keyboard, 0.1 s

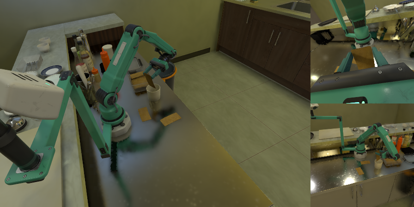R -84 554 876, -67 26 -70, -72 0 69, 59. Camera 1571, -6 67 74, 100 8 0

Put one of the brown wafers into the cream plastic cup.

> f2 w1 x2
